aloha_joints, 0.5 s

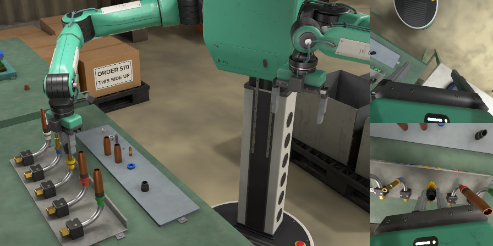R joints 78 51 -90 87 -97 80 -136, 638 -349 140, 0 0 -100, 13 99 0, 23. L joints 90 65 -76 130 99 -100 66, 426 281 331, 0 0 -100, 0 100 0, 110. Torso joints 738. Base. Camera 1501 606 884, -75 -47 -47, -52 85 -1
[1.567, 1.139, -1.332, 2.277, 1.722, -1.750, 1.152, 1.00, 1.364, 0.897, -1.568, 1.523, -1.692, 1.404, -2.372, 0.21, 0.738, 0.000, 0.000, 0.000]

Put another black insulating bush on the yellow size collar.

[1.567, 1.139, -1.332, 2.277, 1.722, -1.750, 1.152, 1.00, 1.345, 0.892, -1.572, 1.511, -1.702, 1.384, -2.375, 0.00, 0.738, 0.000, 0.000, 0.000]
